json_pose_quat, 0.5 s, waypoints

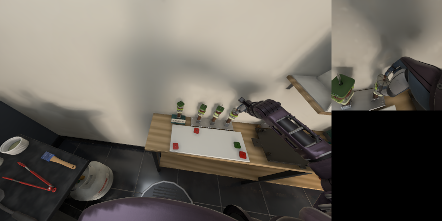R 556 -326 162, 21 27 -94, 82 -58 2, 19, tips 14 17 105, 13 60 105, 6 38 52, -9 36 47, -18 36 43. Base. Head 8 52. Camera 125 7 648, 61 9 -79, 14 -99 0
{"arm": {"position": [0.556, -0.326, 0.162], "rotation": [0.071, -0.873, -0.455, -0.159], "gripper": 0.019, "thumb": [0.014, 0.017, 0.105], "index": [0.013, 0.060, 0.105], "middle": [0.006, 0.038, 0.052], "ring": [-0.009, 0.036, 0.047], "little": [-0.018, 0.036, 0.043]}, "base": [0.000, 0.000, 0.000], "head": [0.140, 0.906]}

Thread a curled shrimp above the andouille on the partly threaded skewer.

{"arm": {"position": [0.556, -0.325, 0.159], "rotation": [0.071, -0.874, -0.455, -0.159], "gripper": 0.016, "thumb": [0.015, 0.017, 0.105], "index": [0.013, 0.059, 0.105], "middle": [0.006, 0.038, 0.053], "ring": [-0.009, 0.035, 0.047], "little": [-0.018, 0.036, 0.042]}}
